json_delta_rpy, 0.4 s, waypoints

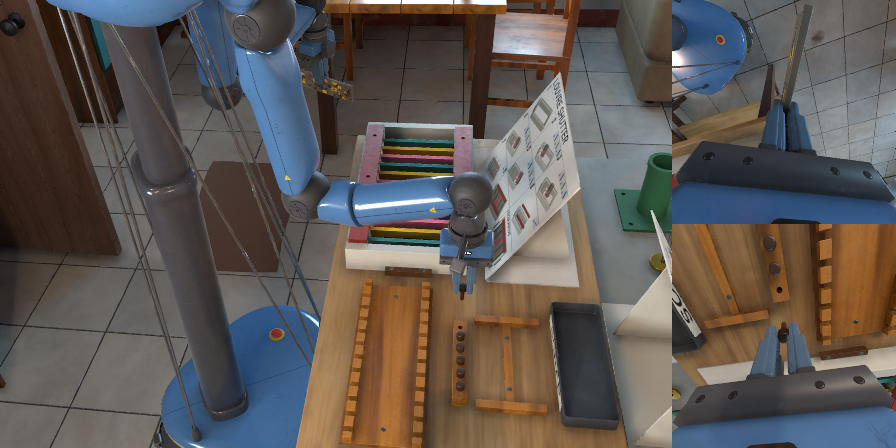R 348 -457 106, 0 -1 -100, -88 48 0, 14. L 351 331 145, 6 3 -100, 84 54 6, 7. Base. Camera -171 -1277 1118, 24 71 -66, 93 -36 -6

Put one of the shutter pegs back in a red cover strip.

{"right": {"position": {"x": 70.2, "y": 128.9, "z": 18.1}, "rotation": {"roll": 0.6, "pitch": 0.0, "yaw": 0.0}, "grip": 0.00}, "left": {"position": {"x": 0.1, "y": 0.3, "z": -0.1}, "grip": 0.00}, "base": {"forward": 0.1, "left": 0.0, "turn_left": 0.0}}
